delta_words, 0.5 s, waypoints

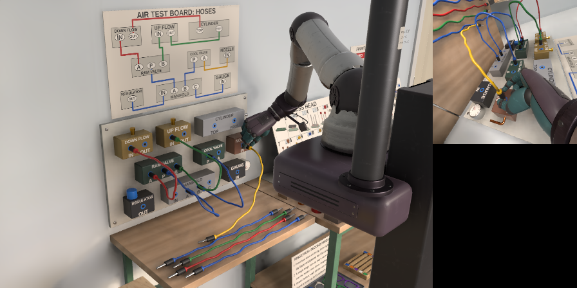R 115 550 1464, -37 82 43, -76 0 -66, 11, tips 15 29 124, 15 65 126, 7 44 70, -10 41 63, -22 40 56. Base. Camera 1604, 0 35 94, 100 0 0

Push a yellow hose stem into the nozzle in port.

R right 2 down 4 near 6 tipaway 9 tipleft 7 open 1t500500500i500499499m500500503r500500503l501500503 B500500500
